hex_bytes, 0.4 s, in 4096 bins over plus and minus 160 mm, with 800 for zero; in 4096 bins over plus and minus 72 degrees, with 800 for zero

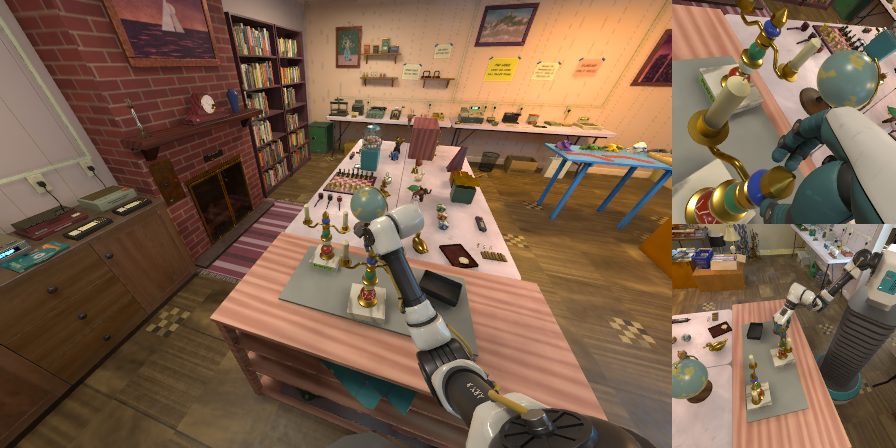R 118 495 530, -1 100 1, -24 -1 97, 34, tips 15 22 124, 24 71 125, 6 71 125, -10 40 66, -22 39 60. Base. Camera 1556, 0 58 81, 100 0 0

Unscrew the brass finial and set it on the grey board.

7F47FC802802802CF4A71800800800800800800800800800800800800800800800800800800
